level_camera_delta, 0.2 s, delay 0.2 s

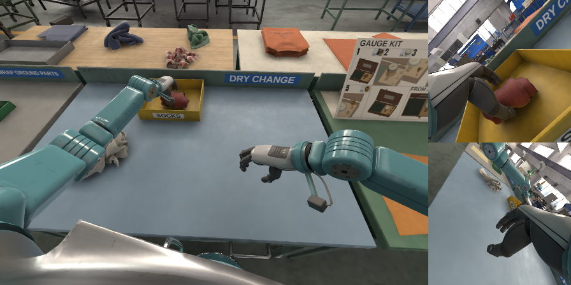R 112 433 224, -11 99 8, -83 -14 54, 45, tips 15 17 124, 21 77 126, 4 77 126. L -184 498 637, 7 95 31, -18 32 -93, 72, tips 15 -3 124, 21 -90 126, 4 -90 125. Base. Head 15 53. Camera 1394, 0 80 60, 100 0 0

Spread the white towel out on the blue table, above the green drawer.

R500500500500500500501t500500500i500500500m500500500 L500454500494500500501t500500500i500500500m500500500 B500500500 E499500
